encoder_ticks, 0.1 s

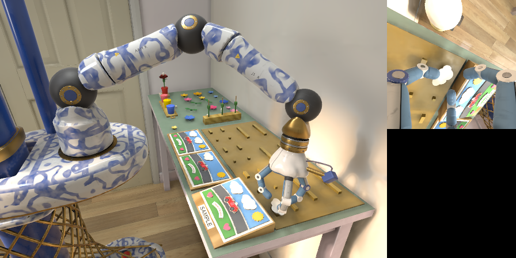R joints 1 65 -47 76 35 60 134, 514 -292 36, -18 -13 -97, -98 6 18, 46, tips 0 -31 133, 27 16 132, -27 15 133. Torso joints 528. Base. Camera 191 -660 470, 25 86 -44, 96 -29 -3
2063,2785,1518,2917,2443,2736,3570,46,0,-31,133,27,16,132,-27,15,133,528,0,0,2048

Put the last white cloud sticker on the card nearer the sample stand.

2066,2796,1522,2918,2449,2726,3572,46,0,-31,133,27,16,132,-27,15,133,528,0,0,2048
